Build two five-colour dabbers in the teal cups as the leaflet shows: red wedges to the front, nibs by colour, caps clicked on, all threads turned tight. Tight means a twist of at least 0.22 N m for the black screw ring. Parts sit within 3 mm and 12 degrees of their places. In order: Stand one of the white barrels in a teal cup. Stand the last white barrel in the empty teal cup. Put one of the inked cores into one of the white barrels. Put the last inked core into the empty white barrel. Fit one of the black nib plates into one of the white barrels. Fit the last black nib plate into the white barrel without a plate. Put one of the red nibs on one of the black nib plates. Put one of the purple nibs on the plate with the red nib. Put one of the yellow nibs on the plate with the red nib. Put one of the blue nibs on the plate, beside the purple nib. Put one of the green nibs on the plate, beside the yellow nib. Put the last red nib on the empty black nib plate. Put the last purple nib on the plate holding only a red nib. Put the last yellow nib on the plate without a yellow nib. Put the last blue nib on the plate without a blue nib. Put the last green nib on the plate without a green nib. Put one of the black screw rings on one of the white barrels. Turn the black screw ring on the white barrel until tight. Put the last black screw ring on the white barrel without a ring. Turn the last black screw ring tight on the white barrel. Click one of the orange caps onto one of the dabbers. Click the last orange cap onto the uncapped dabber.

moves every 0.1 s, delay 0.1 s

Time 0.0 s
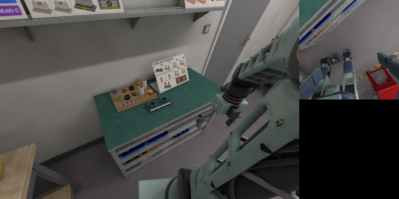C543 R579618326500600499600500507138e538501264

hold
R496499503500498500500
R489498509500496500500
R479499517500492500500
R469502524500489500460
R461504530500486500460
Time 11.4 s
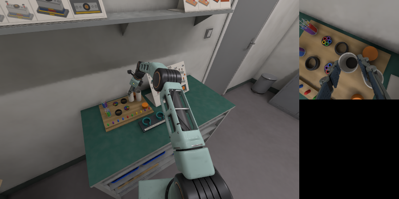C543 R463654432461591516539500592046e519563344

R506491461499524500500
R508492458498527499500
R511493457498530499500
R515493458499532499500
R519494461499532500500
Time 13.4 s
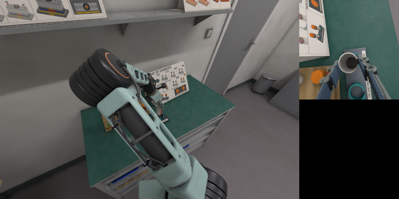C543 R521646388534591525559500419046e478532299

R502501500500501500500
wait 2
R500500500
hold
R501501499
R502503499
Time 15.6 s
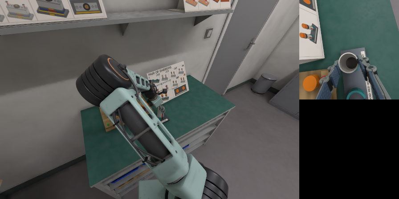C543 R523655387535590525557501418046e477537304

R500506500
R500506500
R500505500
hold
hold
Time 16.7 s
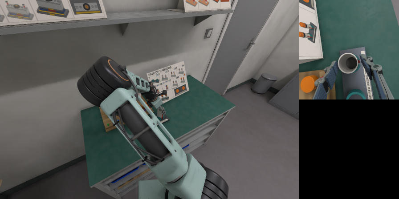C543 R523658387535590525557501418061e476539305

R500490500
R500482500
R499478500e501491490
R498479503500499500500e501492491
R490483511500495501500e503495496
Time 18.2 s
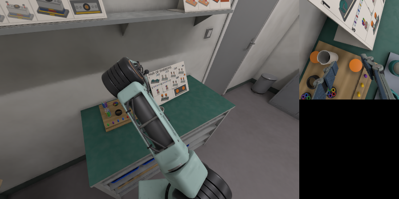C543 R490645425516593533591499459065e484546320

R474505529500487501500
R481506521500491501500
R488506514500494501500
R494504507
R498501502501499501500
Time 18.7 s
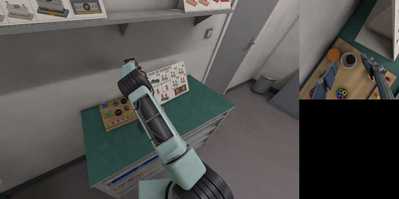C543 R478648438508594533598499479065e489561331

hold
hold
R501508501
R501516502499499500500
R502520502
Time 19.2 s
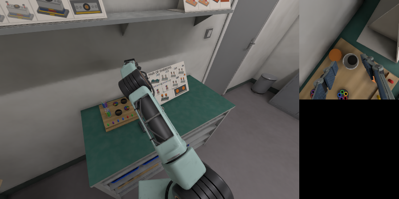C543 R478650439507594534598500480065e489561332

R501519501500500500500
R500517499
R500514500
R500507500
hold
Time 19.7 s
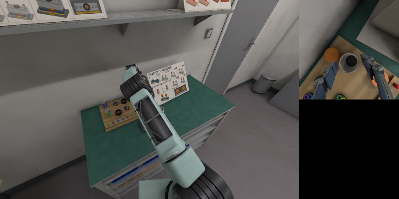C543 R478659439507594533598500480065e489566334

hold
hold
R500500501500500500476
hold
hold
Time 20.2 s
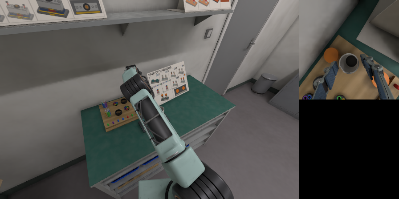C543 R478660440507594533598500480060e489567334

hold
hold
hold
R500499499500500500493
R500492499500499500500
R501483497500497500504
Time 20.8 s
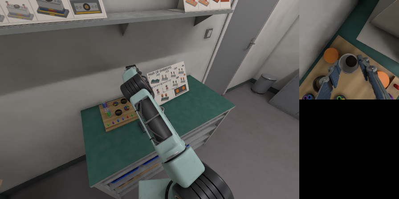C543 R478660439507594533598500480047e489566334

R504478488500490500500
R508479478500482500500e506455482
R511483469500475500500
R513487463500470499500
R514490460499468499500
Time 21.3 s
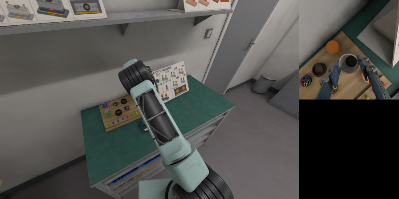C543 R481650431498594535600500506047e493548327

R514493460499467500500
R514495460499467500500
R514496460499467500500
R514496460499467499500
R515498461499467499500
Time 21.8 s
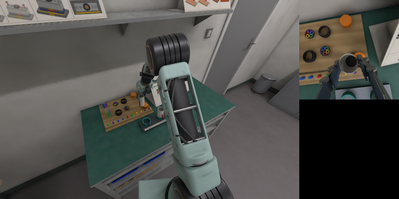C543 R488646409479594528579499562047e515528320

R515499460499466500500
R514500460499467500500
R514501461499468500500
R513502463499470500500
R512504468499473500500
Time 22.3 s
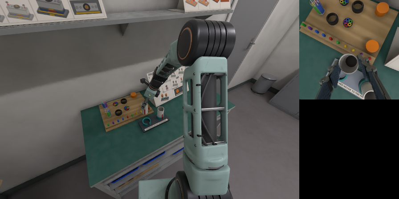C543 R495645387468594511529498596047e532521315

R510504474499478500500
R507504481499485500500
R505504487499489500500
R503503494
hold
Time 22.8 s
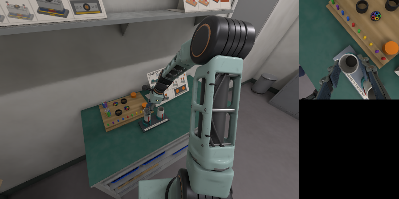C543 R500647374466594498492499600047e539520314

hold
hold
R499501499
R497503499500500499500
R496504499
R496504499
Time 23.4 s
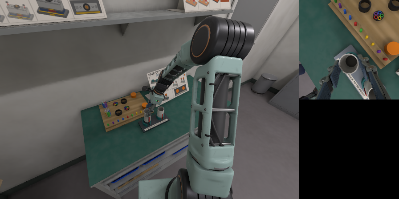C543 R499648374466594497491500600047e539521315

R498504499
R499505499
R500505500
R500505500
R500505500
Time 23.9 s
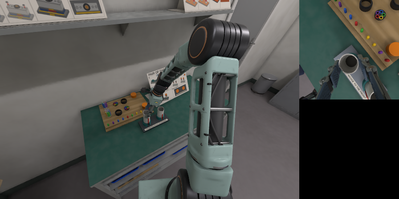C543 R498651373467594497491500600047e538522316

R500506500
R500506500
R500506500
R500505500
R500505500
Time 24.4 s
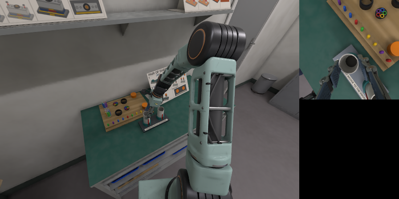C543 R498654373467594497491500600047e538523318

R500506500
R500506500
R500506500
R500505500
R500505500
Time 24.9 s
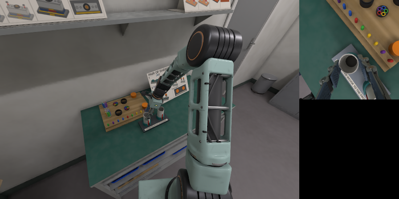C543 R498657373467594497491500600047e539525320

R500504500
hold
hold
R500502500
R500501500500500499515
hold
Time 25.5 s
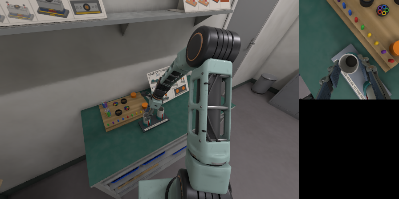C543 R498658374467594497491500600047e539526321

hold
hold
R500498500
R500490500e497494493
R500482499e496490489
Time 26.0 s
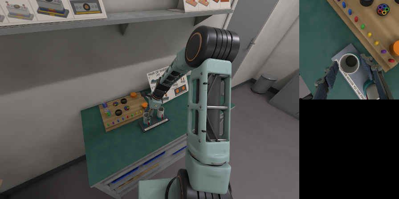C543 R498658373467594497491500600062e538525320

R500479500e497490488
R498481500500501500500e497491489
R491487502500506500500
R482493504500512500500
R472496507500519499500
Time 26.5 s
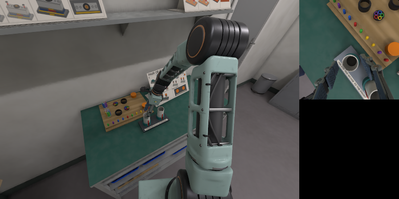C543 R497649374467595498495500600062e536520315

R464496509500525498482
R458496510499528497500
R455497511499531497500
R455498511499532498500
R455499510499532498500
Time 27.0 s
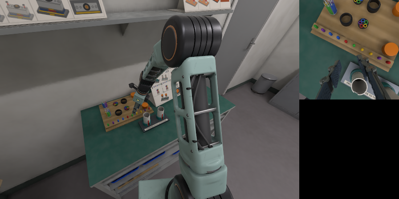C543 R477647379474596511540500591044e519519311

R455500510498532498500
R454500510498532498500
R454501510498532498500e445522487
R454501509498532499500e447527488
R454502510498532499500
